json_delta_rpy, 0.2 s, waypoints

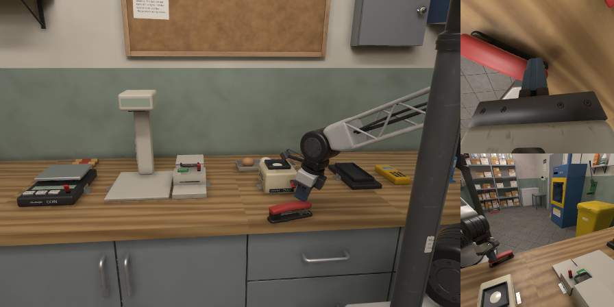R 370 256 62, 25 17 -95, 77 -64 8, 0. Camera -539 572 491, 95 -9 -30, -10 -100 0

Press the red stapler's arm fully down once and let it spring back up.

{"arm": {"position": {"x": -0.9, "y": 1.1, "z": 4.4}, "rotation": {"roll": 0.6, "pitch": -0.1, "yaw": -0.5}}}
